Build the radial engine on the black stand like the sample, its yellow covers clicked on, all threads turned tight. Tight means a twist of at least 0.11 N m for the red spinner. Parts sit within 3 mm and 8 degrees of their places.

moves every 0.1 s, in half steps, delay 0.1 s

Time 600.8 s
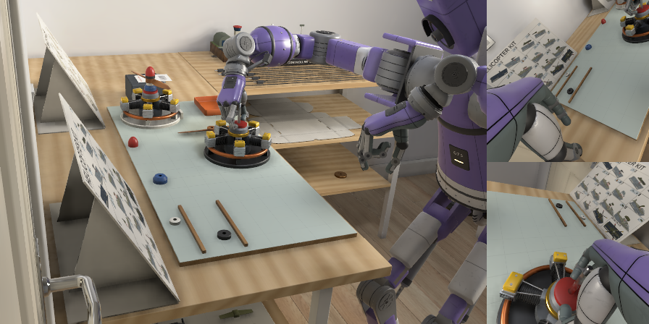C525 R504644613520598495462503408024t516520607i517573608m506545562r490543556e564603675 L569614497500600500598500480018t515475625i515430626m506456574r490460566e658575457

R500498500t500502499i500497499
Rt499500500i500499500
R500498500t500499500i500501500
R500496500t499498500i500502500
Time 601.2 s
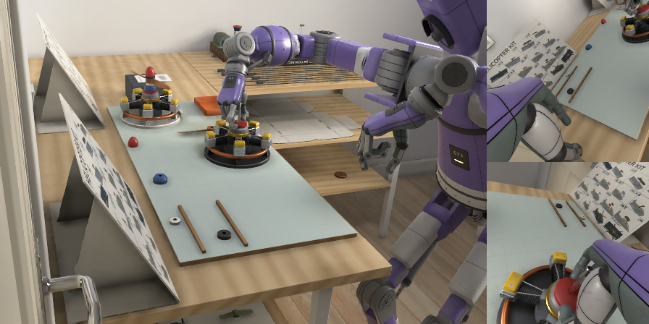C525 R504644613520598495462503408025t516520607i516574608m506545562r490543556e564603675 L569614497500600500598500480018t515475625i515430626m506456574r490460566e658575457

R500482500t500497500i500502500
R500462500t499497500i500503500
R500432500t500496501i499504501m500499504r500498504e490502492
R498410499500502500500m500499506r500499505
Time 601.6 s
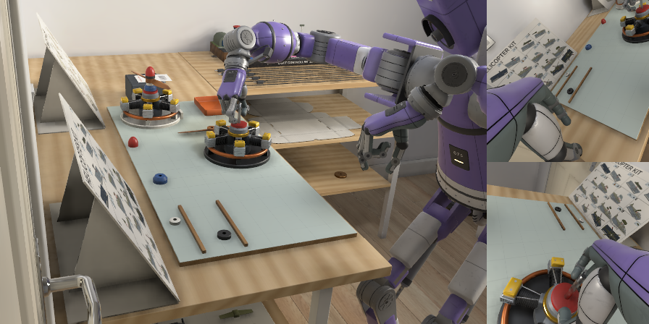C525 R504638613520598495462503408030t515516607i516577608m506545562r490543556e564602675 L569614497500600500598500480018t515475625i515430626m506456574r490460566e658575457

R490410490500514500500r500499505
R479424480500526500500t500500501m500500506r500499505
R461456463500536500500m500500506r500499504
R448488449500544500500m500500505r500499504
